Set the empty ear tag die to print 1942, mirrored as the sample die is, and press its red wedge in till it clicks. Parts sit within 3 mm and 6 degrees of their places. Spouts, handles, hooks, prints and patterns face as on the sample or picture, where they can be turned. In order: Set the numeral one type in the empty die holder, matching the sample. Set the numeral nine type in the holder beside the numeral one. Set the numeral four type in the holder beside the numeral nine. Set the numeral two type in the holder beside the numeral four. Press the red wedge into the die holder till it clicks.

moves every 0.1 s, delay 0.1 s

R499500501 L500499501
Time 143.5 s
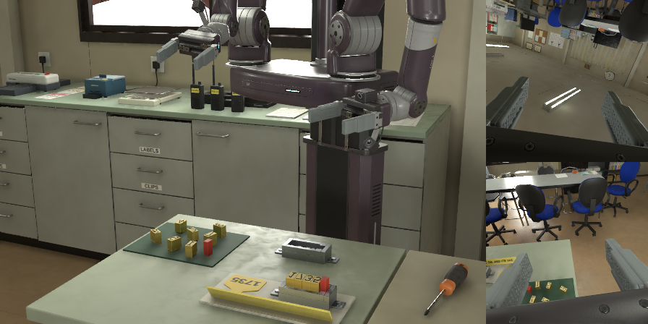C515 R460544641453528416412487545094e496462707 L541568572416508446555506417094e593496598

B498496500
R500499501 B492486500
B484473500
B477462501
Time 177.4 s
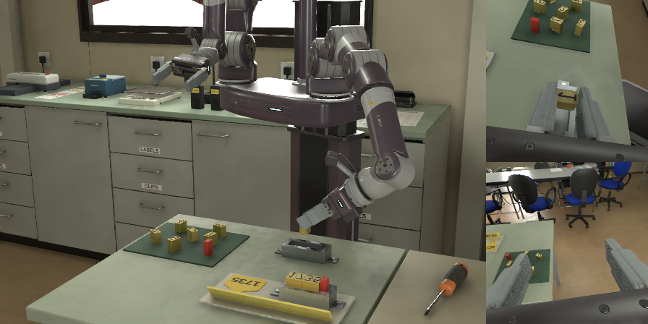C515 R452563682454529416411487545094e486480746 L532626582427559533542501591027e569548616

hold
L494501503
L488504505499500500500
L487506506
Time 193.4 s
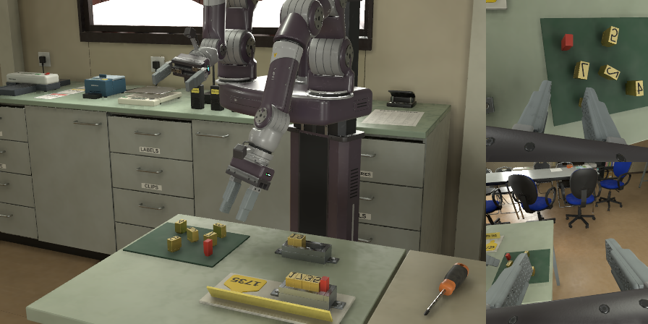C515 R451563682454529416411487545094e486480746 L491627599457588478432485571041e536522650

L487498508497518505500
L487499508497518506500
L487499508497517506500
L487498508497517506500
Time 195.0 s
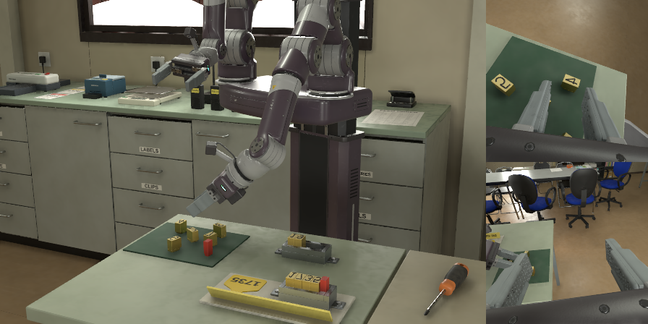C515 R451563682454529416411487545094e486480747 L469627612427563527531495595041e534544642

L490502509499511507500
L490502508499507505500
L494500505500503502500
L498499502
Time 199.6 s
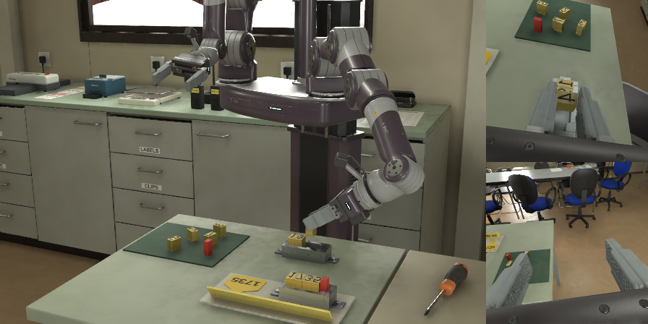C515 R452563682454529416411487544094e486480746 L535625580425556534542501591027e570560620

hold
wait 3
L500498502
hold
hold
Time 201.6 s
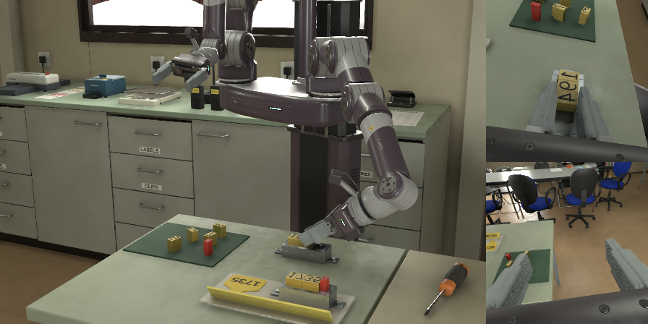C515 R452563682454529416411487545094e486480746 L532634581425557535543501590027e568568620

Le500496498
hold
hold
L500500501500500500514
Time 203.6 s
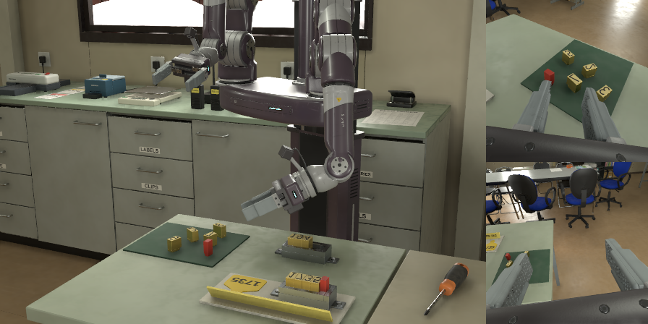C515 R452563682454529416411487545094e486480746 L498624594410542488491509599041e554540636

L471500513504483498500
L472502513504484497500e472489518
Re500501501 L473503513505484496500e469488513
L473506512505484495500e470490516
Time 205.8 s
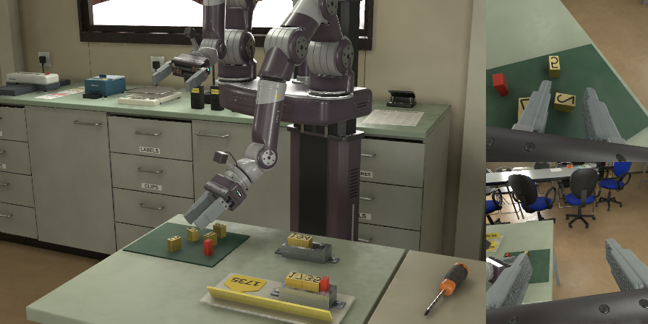C515 R451563682454529416411487545094e486480746 L469634604430556455446500584041e527538652

L499507501
L501503501500500500500
L501500501
hold
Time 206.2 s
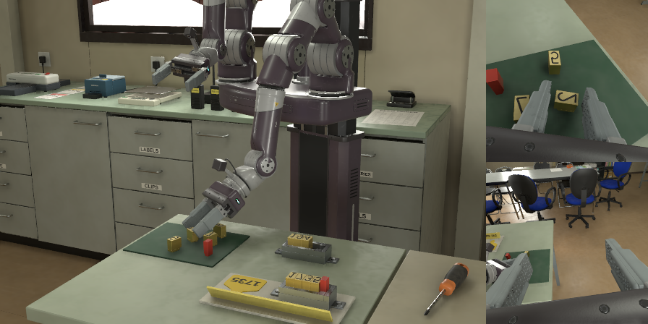C515 R451563682454529416411487545094e486480746 L468637603430555455446500584041e526542650

hold
hold
hold
L501499501500500500460
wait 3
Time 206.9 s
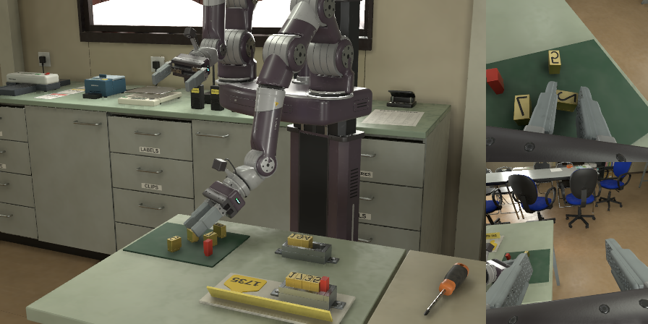C515 R451563682454529416411487545094e486480746 L468637603430555455446500584027e526542650

L500494501
L500486501
L501476500
L503467500499501501500
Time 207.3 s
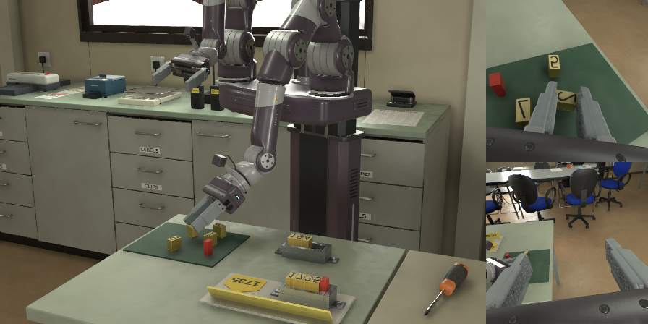C515 R451563682454529416411487545094e486480746 L468634604430555455446500584027e526539651

L511467496498504502500
L523477490496508504500
L532488486495512506500
L536494485495515507500
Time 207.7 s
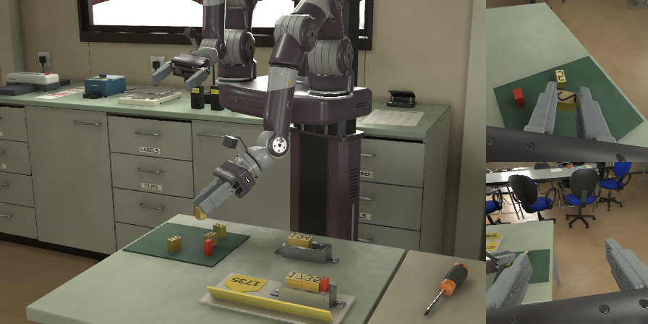C515 R451563682454528416411487544094e486480746 L477622600423550461456502590027e536531648

L537496486494516506500
L538498487494516505500
L538498487495517504500
L538498488496517502500
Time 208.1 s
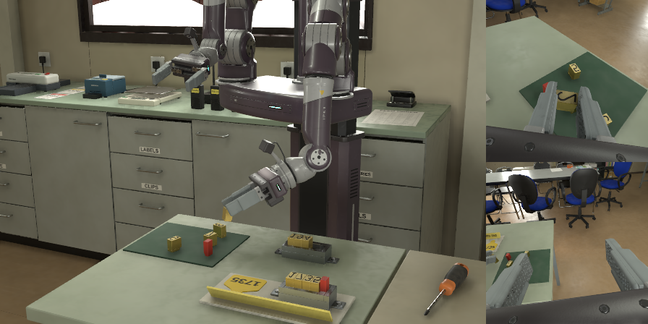C515 R451563682454529416411487544094e486480746 L493621593411541478479507597027e550536637

L538499488497517500500
L538499488497517499500
L539500488498518498500
L539500488499518496500
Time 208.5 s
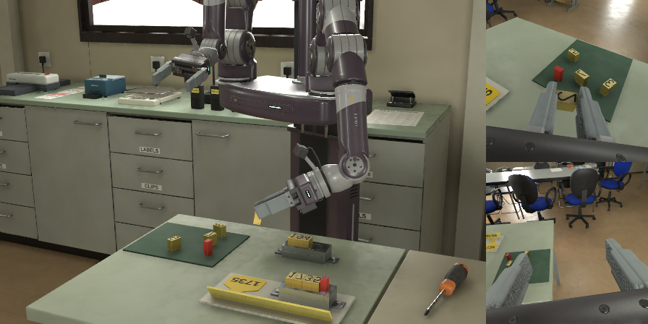C515 R452563682454529416411487544094e486480746 L511622588409541500505510599027e562542629

L539501488500517495500
L539502488500516494500
L537504489501515492500
L534505489502514491500
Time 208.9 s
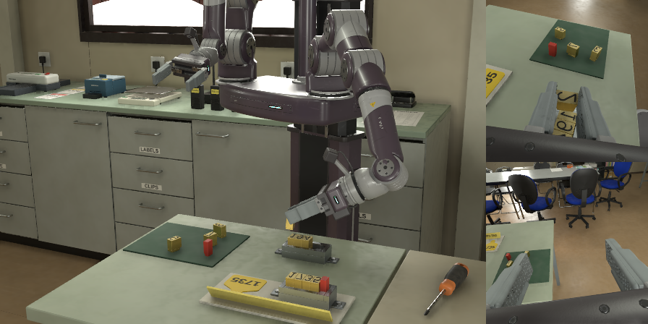C515 R452563682454529416411487544094e486480746 L528623582416550523530507595027e570551622

L528504491502511492500
L520504494502507493500
L512502497501504496500
hold
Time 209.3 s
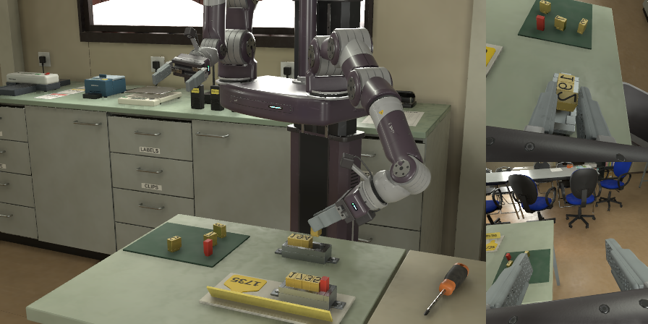C515 R452563682454529416411487544094e486480746 L538625579425556533541501591027e572558619

hold
L499498501500500500500
hold
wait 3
L499498502
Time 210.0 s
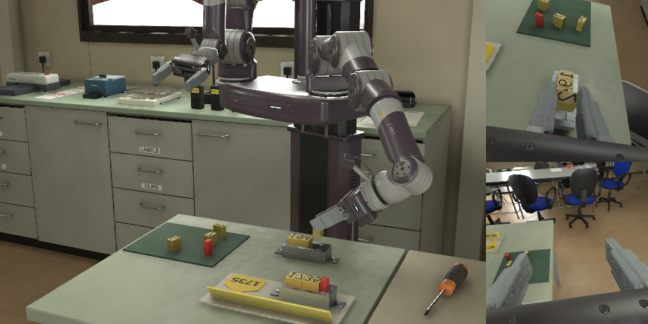C515 R452563682454529416411487545094e486480746 L538625579425557534542501591027e572560619

hold
L499498501
hold
hold
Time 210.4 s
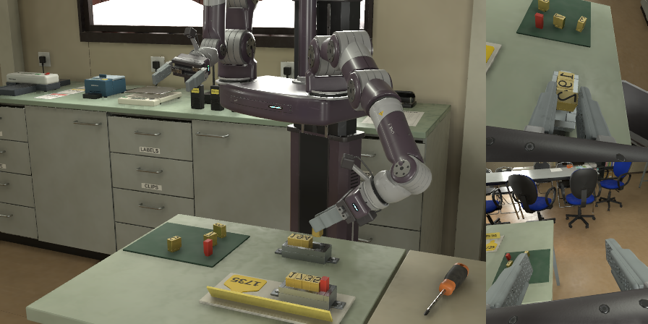C515 R452563682454529416411487545094e486480746 L538625579425557534542501591027e572559619

L498503502
L496508502
L495510502
L496510502
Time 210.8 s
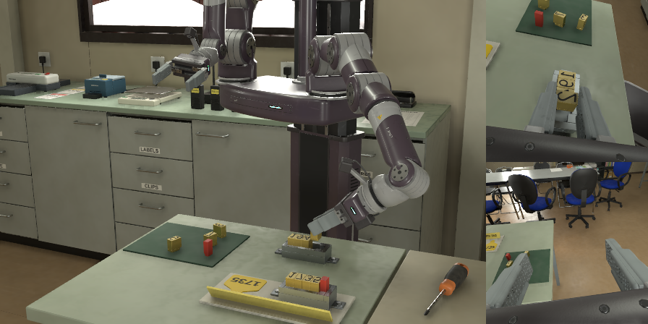C515 R452563682454529416411487545094e486480746 L537628579425557534542501591027e571561619

L498508502499500499500
L499505502
L500504502
L501504503
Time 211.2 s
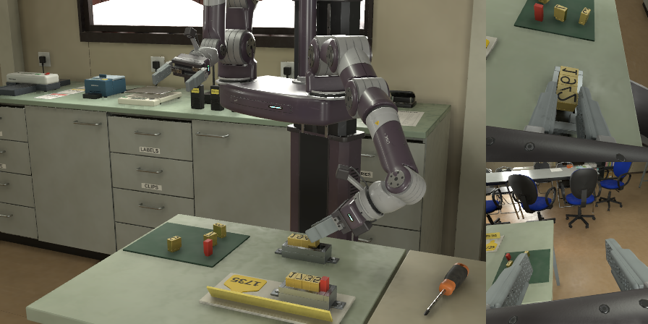C515 R452563682454529416411487545094e486480746 L536632579426558534542501591027e570564619

L500503502
L499503500
L500504500
L500504501
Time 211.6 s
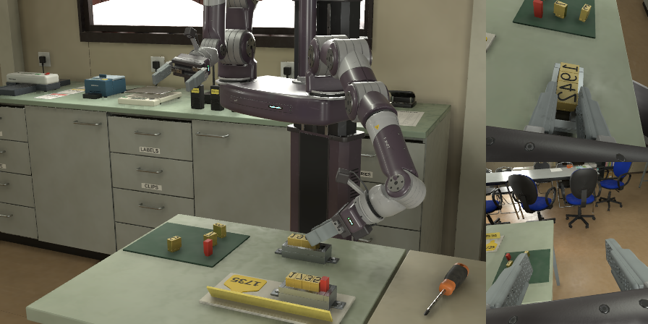C515 R452563682454529416411487545094e486480746 L536634579426558534542501591027e570567619

L500502502
hold
hold
L500500501500501500514
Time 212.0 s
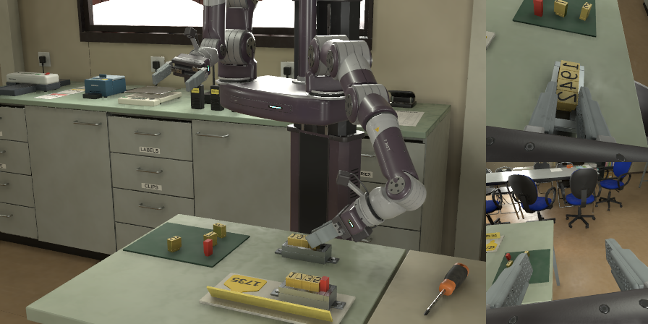C515 R452563682454529416411487545094e486480746 L536634580425557534542501591027e571568619

L500498501
L499489501
L497481502
L488476502499501499500
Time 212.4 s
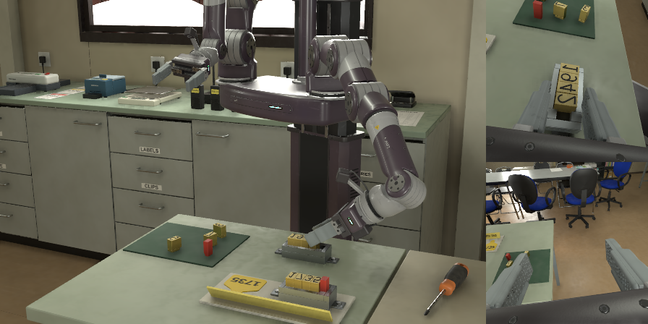C515 R452563682454529416411487545094e486480746 L536632579426557534543501590041e570567619

L478476502499502498490
L468484503
L461493502500502499500
L458498502499503498500
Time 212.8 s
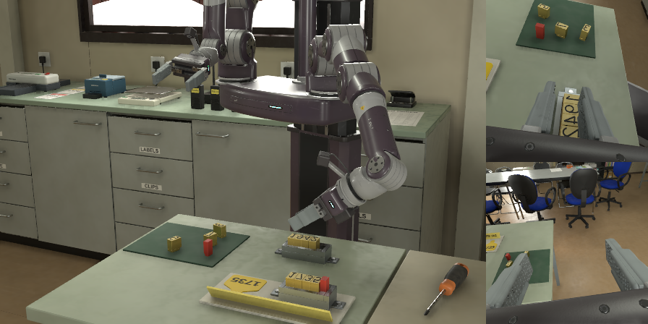C515 R451563682454529416411487545094e486480746 L525625580427559535544501590031e565555619

L458499502
L459499502499502499500
L458499502499502499500
L458501502499502499500
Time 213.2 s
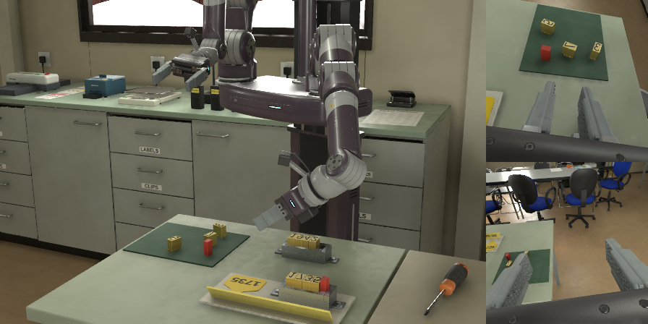C515 R451563682454529416411487545094e486480746 L506624580430561538548501588031e554555618

L459502502499502499500
L462504502498502498500
L467506502
L475506502499501499500
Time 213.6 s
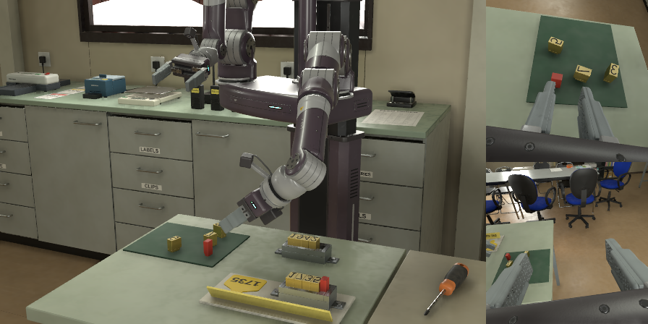C515 R451563682454529416411487545094e486480746 L489626581433564539551501586031e543558619

L483504501499502499500
L492502501
L498500501
hold
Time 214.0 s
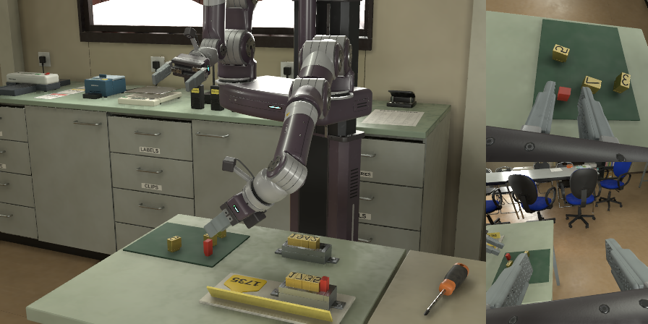C515 R451563682454529416411487545094e486480746 L482628581435565540553501585031e538564619

hold
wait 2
L501499502
hold
hold
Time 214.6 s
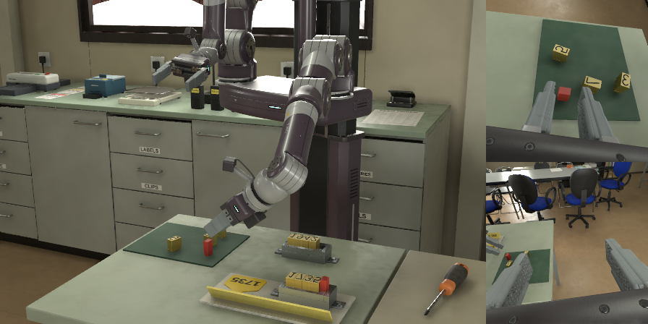C515 R451563682454529416411487545094e486480746 L482628582435565540553501585031e538564619

hold
L495505503
L490512506
L490516506
L493516504
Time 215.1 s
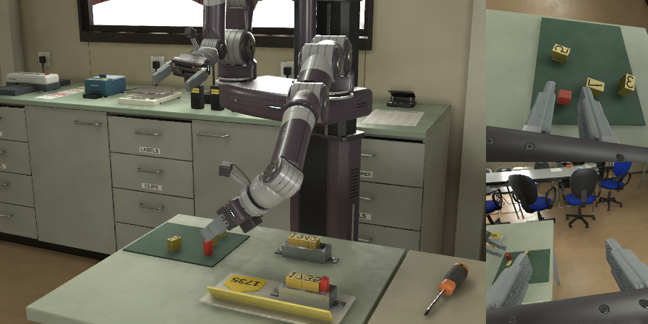C515 R451563682454529416411487545094e486480746 L479633583435565540553501585031e536568620

L497512503e498510500
L499507502e499503500
Re499500498 L500502501e499501499
Le500501500
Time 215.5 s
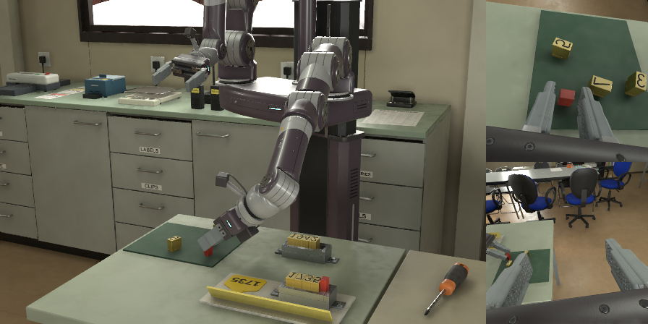C515 R452563682454529416411487545094e487481747 L478637584435565540553501585031e536571620

hold
hold
L500499501500500499469
hold
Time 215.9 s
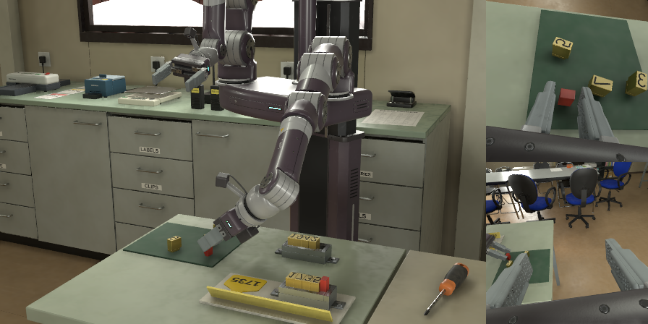C515 R451563682454529416411487545094e486480746 L478637583435565540553501585030e536572620

hold
hold
L500497501
L500490501
L501481502
